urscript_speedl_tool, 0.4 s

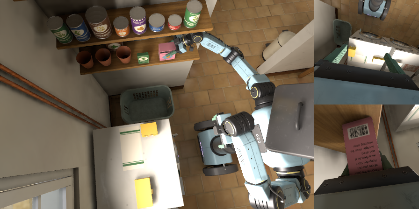R 70 1035 656, -81 57 -13, 15 0 -99, 59. L 274 806 104, 0 100 0, 15 0 -99, 110. Camera 1355, 1 96 27, 100 -1 0

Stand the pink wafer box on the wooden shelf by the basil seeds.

speedl(in_tool([0.000, 0.002, 0.001, 0.00, 0.00, 0.00]), a=5) # right
rq_move(58) # right
speedl(in_tool([0.000, 0.000, 0.000, 0.00, 0.00, 0.00]), a=5) # left
rq_move(0) # left
